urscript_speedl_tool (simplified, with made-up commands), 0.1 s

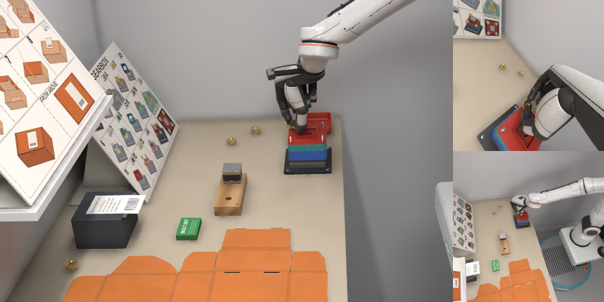R 97 795 1717, 0 100 4, -30 -4 95, 8, tips 25 46 154, 25 88 157, 9 62 105, -14 57 94, -31 55 85. Base. Camera 1677, -4 44 90, 100 9 0

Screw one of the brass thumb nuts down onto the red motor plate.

speedl(in_tool([0.004, 0.002, 0.001, -0.01, -0.02, -0.11]), a=5)
rq_move(239)
set_thumb([0.000, 0.000, 0.000])
set_index([0.000, -0.003, -0.014])
set_middle([0.000, 0.000, 0.000])
set_ring([0.000, 0.000, -0.010])
set_little([0.003, 0.005, -0.010])
set_base([0.000, 0.000, 0.00])
